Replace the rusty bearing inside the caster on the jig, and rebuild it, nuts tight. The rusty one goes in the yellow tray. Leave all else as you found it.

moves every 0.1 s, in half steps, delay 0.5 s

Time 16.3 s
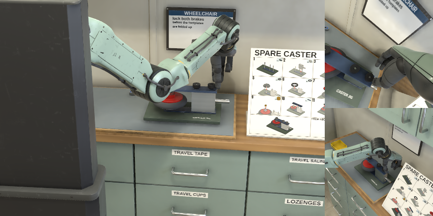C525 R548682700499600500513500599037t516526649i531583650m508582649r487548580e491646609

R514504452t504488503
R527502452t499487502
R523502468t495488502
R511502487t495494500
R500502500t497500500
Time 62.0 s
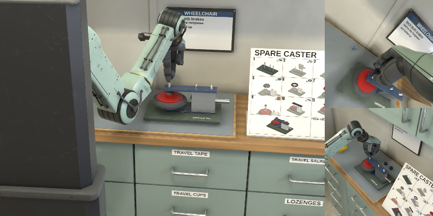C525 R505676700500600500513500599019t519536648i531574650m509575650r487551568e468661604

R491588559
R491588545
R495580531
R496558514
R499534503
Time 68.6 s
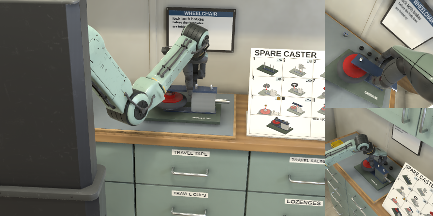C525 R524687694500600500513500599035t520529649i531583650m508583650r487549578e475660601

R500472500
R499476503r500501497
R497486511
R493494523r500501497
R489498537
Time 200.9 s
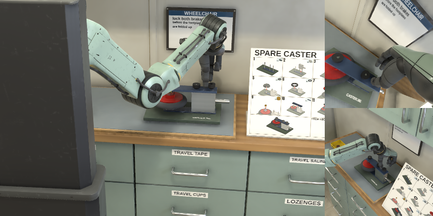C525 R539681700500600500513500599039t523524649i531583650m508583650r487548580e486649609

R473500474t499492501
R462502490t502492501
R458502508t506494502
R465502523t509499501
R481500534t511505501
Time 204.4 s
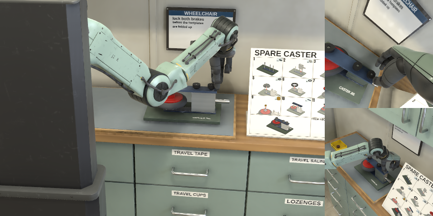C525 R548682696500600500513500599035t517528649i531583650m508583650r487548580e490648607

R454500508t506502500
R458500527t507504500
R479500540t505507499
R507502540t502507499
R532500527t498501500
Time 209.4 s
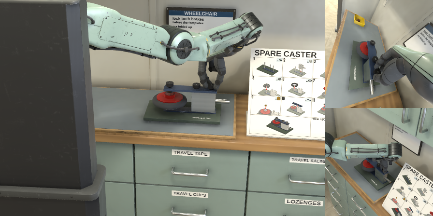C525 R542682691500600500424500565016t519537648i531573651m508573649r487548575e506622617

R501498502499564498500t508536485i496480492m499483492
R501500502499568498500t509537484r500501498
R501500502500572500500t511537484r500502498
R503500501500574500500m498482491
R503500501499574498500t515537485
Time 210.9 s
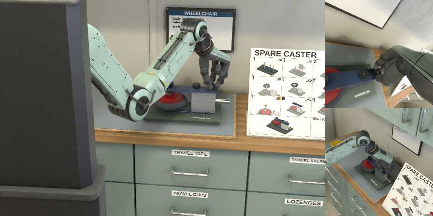C525 R542682692500600501580500560013t511539647i533569650m507574649r486552567e474658605

Rt500497499i500503499m500503499
Rt505494500i500509500m500509500r500498505
Rt507494501i500511500m500509501r500498506
Rt508497501i498507500m501505501r500499506
R498500501500490500500t506500501i498502500r500499507
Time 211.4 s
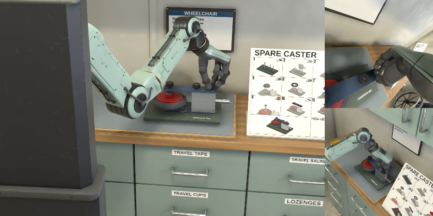C525 R543682691500600500585500552018t509536648i533572650m507574649r486552567e474657606

R498500501500462500500m501499501r500499506
R500500500500438500500r500498505
R502500499500430500500t501500500i499499500m500499500
R502500499501428502500
R500500500501426502500r500500501
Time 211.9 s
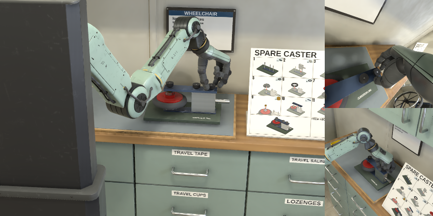C525 R543682691500600500585500552033t515530648i533582649m508582649r487550572e474657606

R499500498501426502500
R500498500501426502500t500502500m500498500
R500498500501424502500t500504500i500497500m500495500
R500498500501426502500t500504500
R502498499501452502500t500504500i500496500m500495500
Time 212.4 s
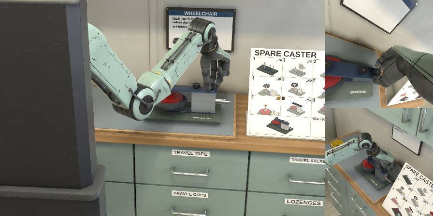C525 R543682691500600499546501589031t519531649i531581650m508581650r487548579e480656603

R500498500501482502500t500504500i500496500m500495500
R497500499501496502500t500499500m500495500
Ri500496500m500499500
Ri500496501m500501500
R499500498t500501500i500501500m500499499
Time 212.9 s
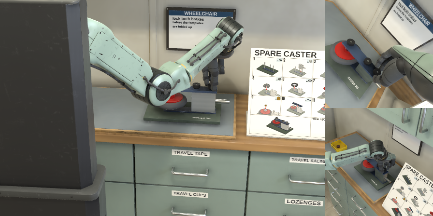C525 R543682691501600500473500596024t519534649i531578650m508576650r487548580e494644607

Rt501512497i499496498m500493497r500500499
R499500498500502500500t502522493i498491496m499488495r500500496
R500500500500526500500t503525492i498489496m499487494
R500500500500558500500t503525491i498489496m499486494r500500496
R498498501500574500500t504526491i498488496r500500497
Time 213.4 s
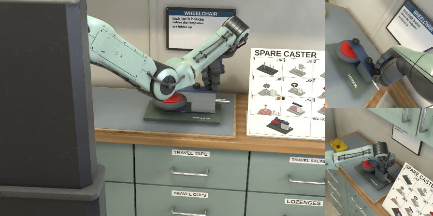C525 R543682692500600500469500595022t519533649i531575650m508574650r487548580e495643608

R500498500499576498500t507529489i498487495m499484493r500500497
R503498501499574498500t511533488i498486495m499482492r500500497
R500498500500572500500t514534487i498485495m499481491r500501497
R499498498500572500500i497486495r500501497
R497498502499572498500t516532487i496485494r500501497
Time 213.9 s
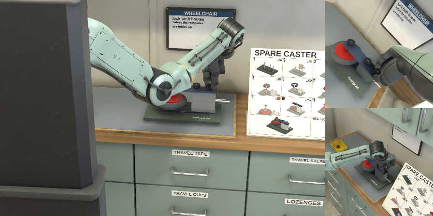C525 R542682691499600500490500600017t516537648i531574649m508573649r487548576e491649605

R497498502498568497500
R497498502499542498500t522531487i496484494r500501498
Rt514529488i497485494m499488494
Rt513531488i497482494m499490496r500502499
hold
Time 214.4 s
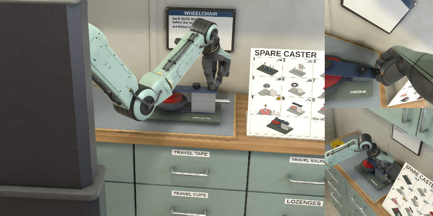C525 R543682691499600501563500578011t509541646i532572649m508570649r487549570e477658603

R489496509
Rt515524490i496480493m499491496
R492500510
Rt515523491i495478493m500488494
Ri495479492
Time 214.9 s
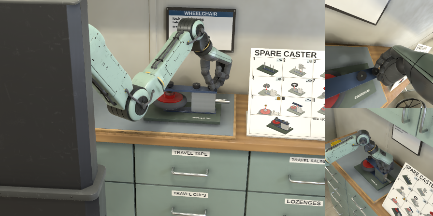C525 R544682690500600501580499559001t508547644i532573649m508561645r487551568e474658605

Rt513512496i496487495m500494495r500499502
R486506508499498503500t509490503i499501498m498505498r500499506
Rt507476506i500510500m498515500r500496509
Rt507473506i500512500m500514500r500497508
Rt509470506i499511500m499511501r500499506
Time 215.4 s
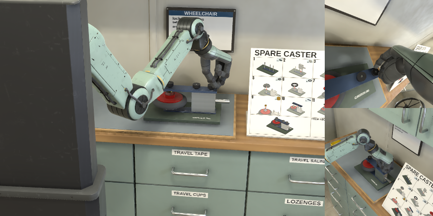C525 R544682690501600500581499559000t508553643i533572650m507563649r487552568e475658605

Rt512475504i499504500
Rt507490501
R502496499t501502500r500500501
R501472495t498507500
R500448493t497503500i500503500m500504500
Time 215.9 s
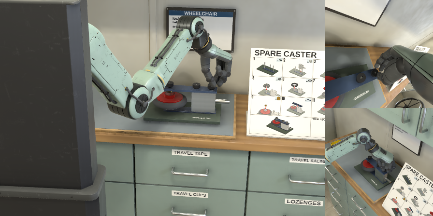C525 R544680691501600501581499559016t512544645i532579650m509578649r487548576e475657606

R496442486t499496500i500507500m500507500
R494450474t499492500i500510500m500510500
R494470457t500489500i500511500m500511500
R493490444t500489500i500511500m500511500
R492502435m500508500
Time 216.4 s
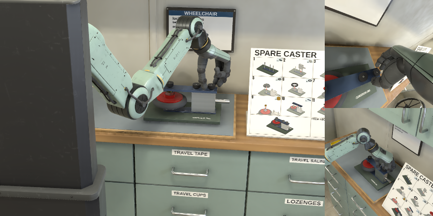C525 R543678691500600500580500559037t520527649i531583650m508583650r487549580e475656606

R491502433t500495500
R492502442
R494502455
R497502467
R498500480
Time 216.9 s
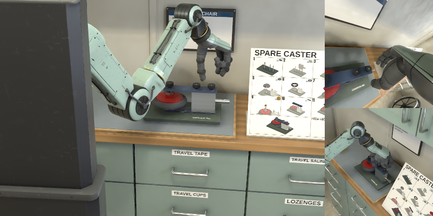C525 R541669682500600501580499559061t519516649i531596650m508596650r487549580e475659603

hold
hold
R500500500
hold
hold
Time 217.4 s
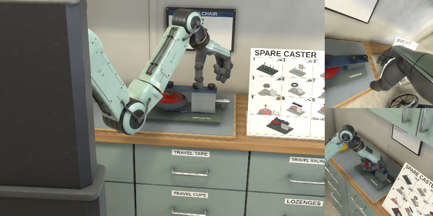C525 R539669668500600501580499559070t519512649i531600650m508601650r487549580e473664594

hold
hold
hold
hold
hold
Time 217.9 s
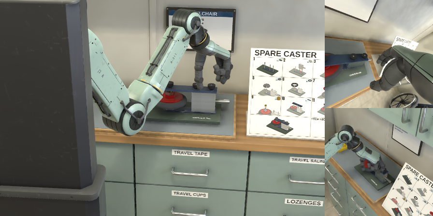C525 R539669667500600500580500559070t519512649i531600650m508601650r487549580e472664594

hold
hold
hold
hold
hold
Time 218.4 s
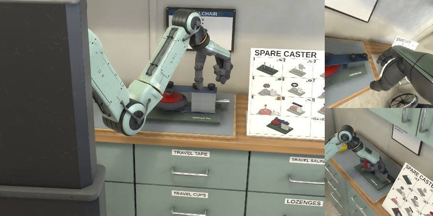C525 R539669667500600500580500559070t519512649i531600650m508601650r487549580e472664594

done
